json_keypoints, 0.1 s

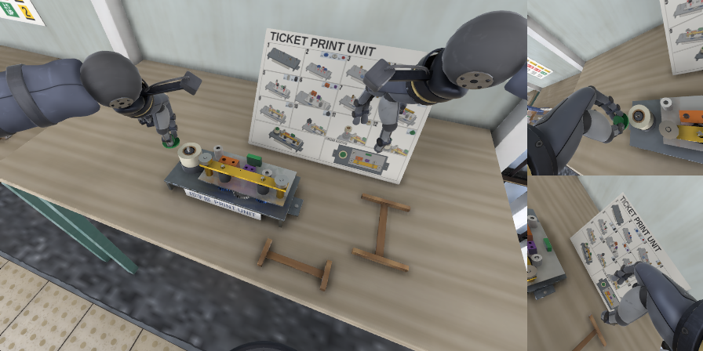R 510 -209 1053, 1 0 -100, 98 17 1, 64, tips 15 7 125, 24 86 126, 7 86 125, -10 40 66, -21 39 60. L 567 201 992, 0 0 -100, -98 -18 0, 10, tips 15 -32 124, 24 -56 126, 7 -57 125, -10 -41 57, -22 -41 52. Base. Head 0 50. Camera 139 -11 1373, 64 1 -77, 0 -100 -1
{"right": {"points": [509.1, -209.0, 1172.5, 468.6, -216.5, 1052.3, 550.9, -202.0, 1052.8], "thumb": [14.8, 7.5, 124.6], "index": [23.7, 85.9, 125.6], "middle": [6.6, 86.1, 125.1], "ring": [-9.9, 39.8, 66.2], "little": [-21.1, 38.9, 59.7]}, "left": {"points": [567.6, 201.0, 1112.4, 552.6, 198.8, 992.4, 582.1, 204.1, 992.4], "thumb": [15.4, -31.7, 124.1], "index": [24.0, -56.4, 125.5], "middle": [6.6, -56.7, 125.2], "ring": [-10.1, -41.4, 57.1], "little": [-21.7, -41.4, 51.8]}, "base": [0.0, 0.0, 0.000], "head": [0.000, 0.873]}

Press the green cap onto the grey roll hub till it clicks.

{"right": {"points": [508.8, -208.7, 1172.6, 468.4, -216.2, 1052.4, 550.5, -201.7, 1052.8], "thumb": [14.8, 7.2, 124.6], "index": [23.6, 86.3, 125.6], "middle": [6.7, 86.3, 125.2], "ring": [-9.9, 40.6, 65.4], "little": [-20.9, 38.8, 59.8]}, "left": {"points": [572.5, 175.2, 1103.2, 563.2, 173.3, 983.2, 582.9, 176.3, 983.3], "thumb": [15.8, -43.5, 121.0], "index": [22.5, -51.5, 123.1], "middle": [5.3, -49.3, 121.3], "ring": [-10.1, -42.2, 56.3], "little": [-21.3, -41.3, 51.7]}}
